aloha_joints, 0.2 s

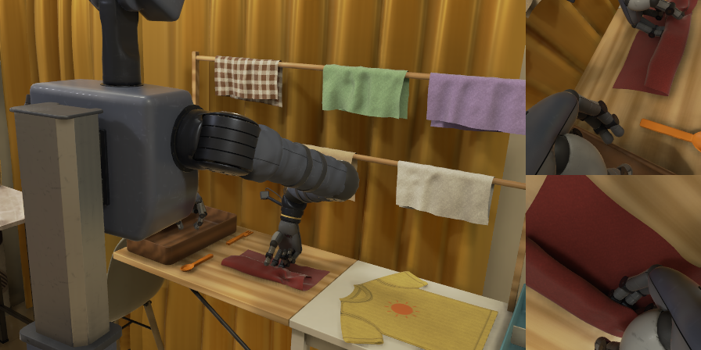R joints 67 25 -95 66 90 -80 48, 474 -129 35, -81 10 -58, 57 -7 -82, 27, tips 15 26 124, 24 69 126, 6 68 125, -10 40 66, -22 40 58. L joints 74 54 -104 115 50 -36 31, 468 140 103, 0 0 -100, -69 72 0, 30, tips 15 -24 124, 24 -69 125, 7 -69 125, -10 -41 66, -22 -39 60. Torso joints 772. Base. Camera -715 -689 680, 86 43 -28, 46 -89 4
[1.288, 0.947, -1.811, 2.004, 0.869, -0.633, 0.543, 0.31, 0.015, -0.024, 0.124, 0.024, -0.069, 0.125, 0.007, -0.069, 0.125, -0.010, -0.041, 0.066, -0.022, -0.039, 0.060, 1.173, 0.434, -1.663, 1.156, 1.577, -1.390, 0.837, 0.28, 0.015, 0.026, 0.124, 0.024, 0.069, 0.126, 0.006, 0.068, 0.125, -0.010, 0.040, 0.066, -0.022, 0.040, 0.058, 0.772, 0.000, 0.000, 0.000]

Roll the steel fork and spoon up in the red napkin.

[1.288, 0.947, -1.811, 2.004, 0.869, -0.633, 0.543, 0.31, 0.015, -0.024, 0.124, 0.024, -0.069, 0.125, 0.007, -0.069, 0.125, -0.010, -0.041, 0.066, -0.021, -0.039, 0.059, 1.173, 0.432, -1.662, 1.154, 1.578, -1.391, 0.836, 0.28, 0.015, 0.026, 0.125, 0.024, 0.067, 0.125, 0.006, 0.068, 0.125, -0.010, 0.040, 0.065, -0.021, 0.040, 0.059, 0.772, 0.000, 0.000, -0.001]
